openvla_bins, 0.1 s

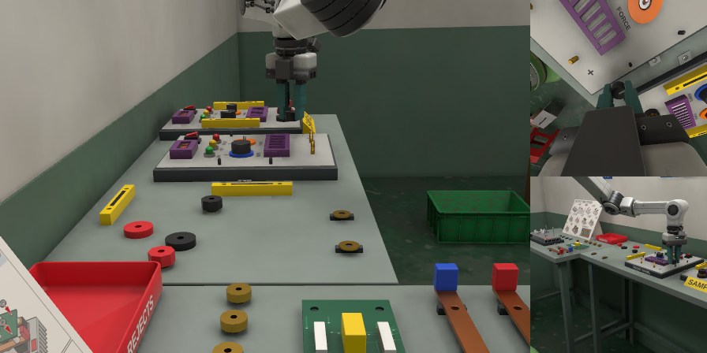R 56 -133 1209, 3 95 30, -90 -11 42, 24. Base. Camera 310, -3 -95 -30

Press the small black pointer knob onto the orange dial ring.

111 132 116 128 128 128 0 128 128 128
